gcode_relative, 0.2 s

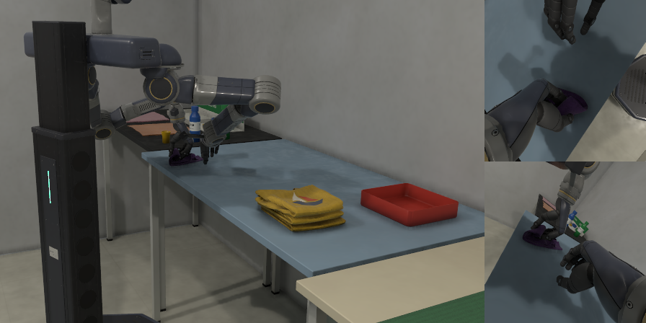R 448 -37 55, 28 32 -91, 60 67 42, 20, tips 15 30 125, 21 64 125, 4 65 125, -13 65 122, -28 67 109. L 453 128 32, -32 33 -89, -61 64 47, 11, tips 15 -31 124, 21 -57 125, 4 -56 126, -13 -52 122, -27 -53 109. Base. Camera -1016 -1417 564, 75 61 -25, 64 -77 2

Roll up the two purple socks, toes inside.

T1 G91 G1 X0.0 Y0.0 Z0.0 A0.0 B0.0 C0.0 S20.4
T2 G91 G1 X2.4 Y-1.2 Z1.2 A4.6 B4.3 C2.9 S9.0
T2 M100 (thumb) 0.0 -1.5 0.1
T2 M100 (little) -0.1 0.9 0.0
